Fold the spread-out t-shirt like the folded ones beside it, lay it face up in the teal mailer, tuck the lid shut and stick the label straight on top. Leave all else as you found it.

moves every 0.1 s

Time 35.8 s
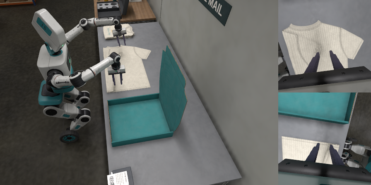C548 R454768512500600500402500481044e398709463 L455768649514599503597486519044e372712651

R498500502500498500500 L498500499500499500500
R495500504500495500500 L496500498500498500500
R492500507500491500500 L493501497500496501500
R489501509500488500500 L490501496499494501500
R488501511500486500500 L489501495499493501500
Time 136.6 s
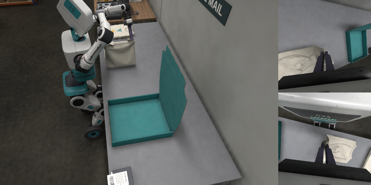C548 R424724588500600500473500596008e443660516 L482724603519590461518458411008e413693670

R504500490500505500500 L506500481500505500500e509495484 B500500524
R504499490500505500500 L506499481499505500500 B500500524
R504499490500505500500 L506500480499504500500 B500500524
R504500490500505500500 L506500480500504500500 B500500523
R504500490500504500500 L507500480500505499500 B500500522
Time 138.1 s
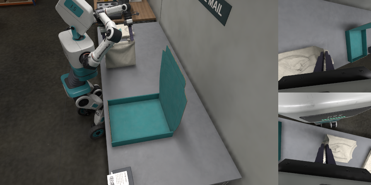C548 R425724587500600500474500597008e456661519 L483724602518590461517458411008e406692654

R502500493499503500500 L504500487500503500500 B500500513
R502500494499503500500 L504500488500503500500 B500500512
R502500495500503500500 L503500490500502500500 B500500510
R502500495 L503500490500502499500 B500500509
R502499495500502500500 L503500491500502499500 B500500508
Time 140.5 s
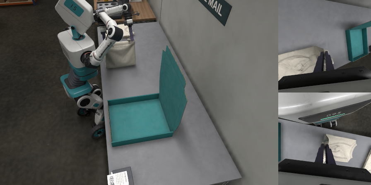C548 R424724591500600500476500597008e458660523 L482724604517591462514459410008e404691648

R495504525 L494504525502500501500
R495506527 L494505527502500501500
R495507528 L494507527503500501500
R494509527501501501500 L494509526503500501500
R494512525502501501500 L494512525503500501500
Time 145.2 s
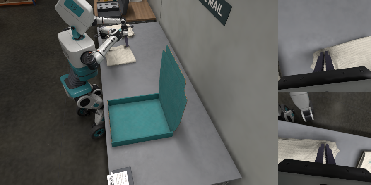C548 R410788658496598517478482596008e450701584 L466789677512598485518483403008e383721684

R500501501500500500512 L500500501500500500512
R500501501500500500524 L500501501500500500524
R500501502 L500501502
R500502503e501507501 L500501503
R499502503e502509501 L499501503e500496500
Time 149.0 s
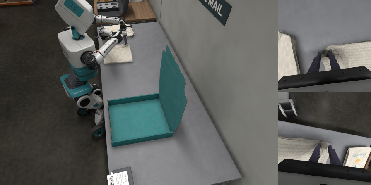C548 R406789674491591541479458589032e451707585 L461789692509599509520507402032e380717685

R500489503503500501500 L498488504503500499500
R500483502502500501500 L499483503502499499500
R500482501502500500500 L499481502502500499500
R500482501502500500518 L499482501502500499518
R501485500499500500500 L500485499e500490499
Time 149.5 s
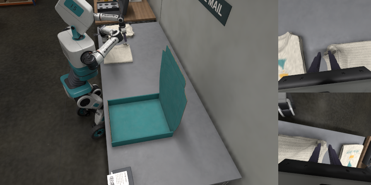C548 R407780675491589544480455587033e452703583 L461780694511599513521510403032e378713686

R501489497496500500500 L501488498499500500500e499492499
R501491495495499499500 L501490496498500500500e501495499
R502491493495500498500 L502491494497500500500e502496498
R502491491496500499500 L503491491
R503491489496500499500 L503491489498501500500
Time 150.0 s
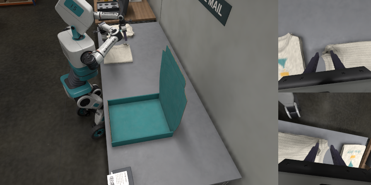C548 R407775671492593536479463590050e451700583 L462774690511599510521507402050e379709685

R505492487495500499500 L504492487498501500500
R505492485495500499500 L504493486498500500500
R505493483495500499500 L505493483498500500500
R505494482495500499500 L506493482498500500500
R506495481495500499500 L507495481498500500500
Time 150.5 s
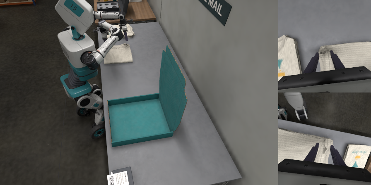C548 R410770662494596528478472593050e453696580 L464770681512599506520503402050e381708683

R506495480495500499500 L507496480498500500500
R506497480495500499500 L506497480498501500500
R505498482496500499500 L506498482
R504499486497500500500 L505499486499500500500
R503499490498500500500 L503500490499500500500
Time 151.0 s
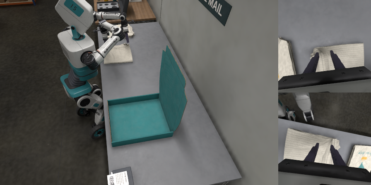C548 R413769652495598521478478595050e457693576 L468769672512599503520501402050e385708681

R502500495 L502500495
hold
hold
hold
R500500496499500500500 L501500494e502496498
R501500492499501500500 L502501487501500500500
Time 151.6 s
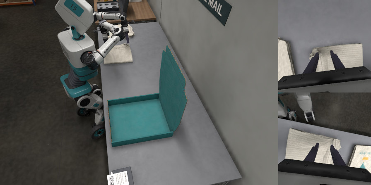C548 R413769651495598520478479595050e457693575 L468769670512599503520500402050e386707680

R503500487499502500500 L504500480502501501500
R503501482499502500500 L506500474502501501500
R503501478499502500500 L507501468503502501500
R503502475498503499500 L506502464503502501500
R503503474497503499500 L506503464503502502500
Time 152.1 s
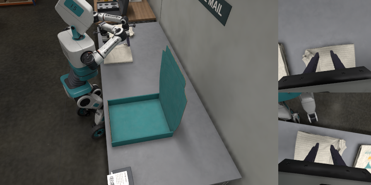C548 R415770641497598518482481597050e462690569 L471770655510599507517505402050e393706673

R503503474498503500500 L507504465503502502500e518494478
R503504474498503500500 L507505466504501501500e517495478
R503505474497503500500 L506504466504501501500
R502506474497502500500 L506505467503502501500
R502507474498502500500 L506507468502502501500
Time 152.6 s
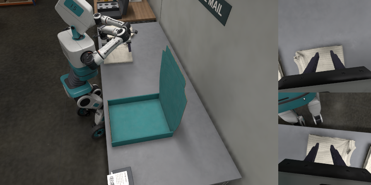C548 R416772626498599515487485598050e466688562 L474772636507599514514513402050e403705661

R502510474 L505511469501501501500
R501515475 L505515470
R501518477 L505518473
R501519480 L504519478
R500515485 L503516484
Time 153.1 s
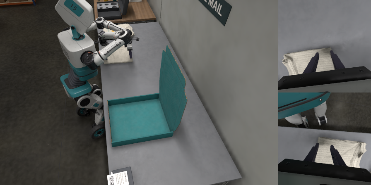C548 R417780613498599514488486598050e471689556 L477781620506599515513514402050e409710650

R500510490 L502511489e504503492
R500505494 L501505494
R500502498
L500500500
hold
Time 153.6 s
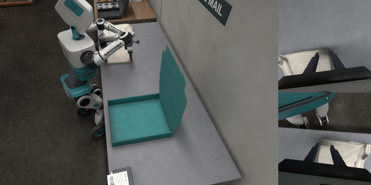C548 R417783610498599514488486598050e472690555 L478783617507599515513514402050e410711648

L500501500
R500504500 L500504500
R500507500 L500507500
R500509500 L499509500
R500509500 L499509500
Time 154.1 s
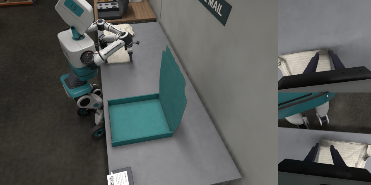C548 R417786610498599514488486598050e472691556 L477786617507599515513514402050e410712648

R500508500 L500508501
R500507500 L500507501
R500505500 L500505500
hold
hold
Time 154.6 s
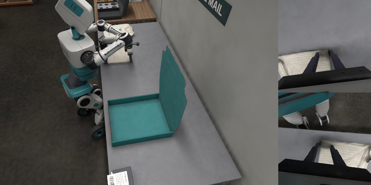C548 R417789610498599514488486598050e472693557 L477789618507599515513514402050e410714648

hold
R500501500 L500501500
R500502500 L500502500
R500504500 L500504500
R500505500 L500505500
R500506500 L500505500
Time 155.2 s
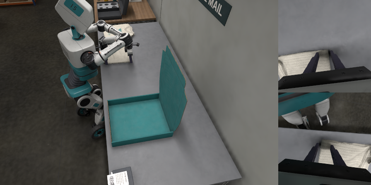C548 R417791610498599514488486598050e472694558 L477791618507599515513514402050e410715648

R500505500e498499502 L500505500
R500505500 L500506500
R500505500 L500506500
R500504500 L500504500
R500503500 L500503500
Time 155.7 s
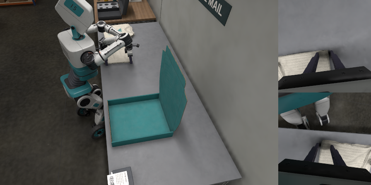C548 R417793610498599514488486598050e471694559 L477793618507599515513514402050e411716648

hold
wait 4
R500501500500500500494 L500501500500500500494
hold
hold
hold
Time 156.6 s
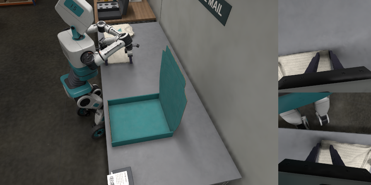C548 R417794610498599515488485598044e471694559 L477794618507599515513514402044e411717648

hold
hold
R500501499499500500493 L500501500500500500494
hold
L500502499499500500497
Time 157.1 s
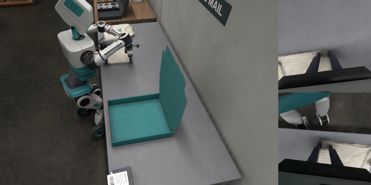C548 R417793610498599514488486598037e471694559 L477794618507599516513515402038e411716648

hold
R501502500500500500492 L500501499499500500495
hold
R500502499499500500500 L500502500
hold
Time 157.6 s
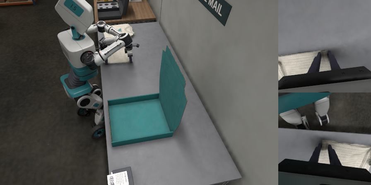C548 R417793610498599514488485598030e471694559 L477794618507599515513514402031e411717648

R501502499499500500493 L500502500500500500492
R501502499
L500503500
hold
R500502499500500500494 L500503500500500500493
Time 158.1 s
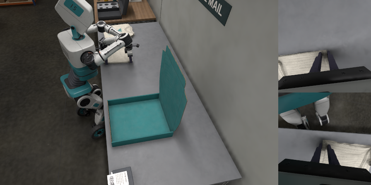C548 R417793611498599514488486598018e472694559 L477793618507599515513514402018e411716648

hold
R501503499499500500500
hold
R500502499499500500492 L500503499499500500494
hold
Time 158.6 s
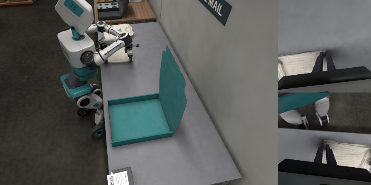C548 R417793610498599514489486598012e472694559 L477793618507599515513514402013e411716648

hold
hold
R500503500500500500495 L500504500499500500493
L500504500499500500493
hold
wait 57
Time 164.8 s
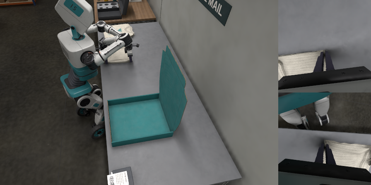C548 R417793610498599514489485598008e472694559 L477793618507599515513514402008e410716649

R500498500 L500500501499501502500
R500493501 L499495501498501503500
R500487503 L499487502498500503500
R499481503 L500481503497500504500e500489497
R499476503 L500476504496500504500
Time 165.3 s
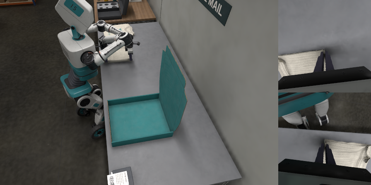C548 R417788611498599514489486598008e471692557 L477788618502599512512511401007e411714648

R500473504 L499472504495500503500
R499471505499499500500 L499471505495499502500
R499471505 L500471506495499500500
R499472504500499500500 L500472506495499499500
R500472505500498500500 L500472506495498499500
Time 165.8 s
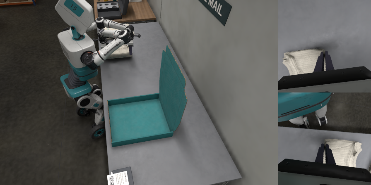C548 R416772614498599514487486598008e470685554 L477772621500600502513502401007e408708651

R499473504 L499472506494498500500
R499472504500499500500 L499472507495499500500
R500472503500499500500 L499472507495499499500
R500472502500499500500 L499472506495499499500e494487505
R500472502500498500500 L499472506495498500500e495486502
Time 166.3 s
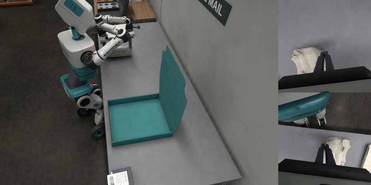C548 R416756615498599514485486598008e468680551 L476756625502600492516492402007e405702655

R500472501500497500500 L498472506496497500500
R501472500499497500500 L499472506496497499500
R501472499499497500500 L499472507496496499500
R500472500499496500500 L499471507496496499500
R500472499499496500500 L498472506496496499500
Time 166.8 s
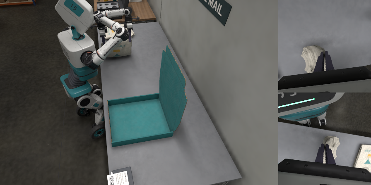C548 R416740615497599513478487597008e466676549 L476740628504599484522484404007e403696655

R500472499499496499500 L499472507496496499500
R501473499499496499500 L499473507497496500500
R501476499499497500500 L499475505497497500500
R501478498499497500500 L499478504497498499500
R500483499 L499483504498498499500
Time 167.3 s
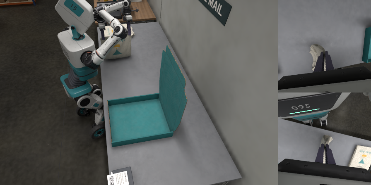C548 R417726615497599510472489595008e463672548 L475726632506597478527477407007e402690653

R500489499499499500500 L499489504499498500500
R500495499500499500500 L500495501
hold
R500500500
hold
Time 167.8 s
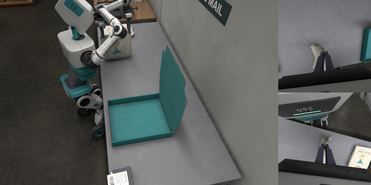C548 R417723614497599510470489595008e462671548 L475723632507597477529476407007e402689651

hold
hold
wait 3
R500499500 L500499500
R500496500e498494499 L500495500e498493501
R500489500e498487499 L500488500e498486501
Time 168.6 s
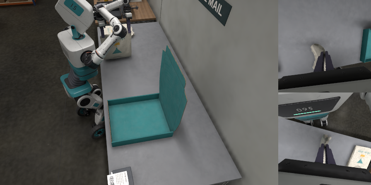C548 R417721614497599510470489595008e462670548 L475722632507597477529476407007e402688651

R500481500e499481500 L500481500e499481501
R500476500e499478500 L500476500499500500500e500477498
R500473500e498477500 L500474500e501476496
R499475500e499478500 L500475500e501478497
R499478500e500479501 L500478500e500479499
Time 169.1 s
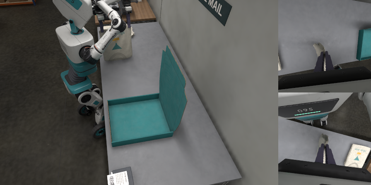C548 R417708614497599510470489595008e462658548 L475708632507597477529476407007e402676650

R500480500e500480500 L500480500e500480500
R500481500e500480500 L500480500e500480500
R500480500e500480500 L500480500e500480500
R500484500e501481500 L500483500e499482503
R500491500e502486500 L500490500e498487507
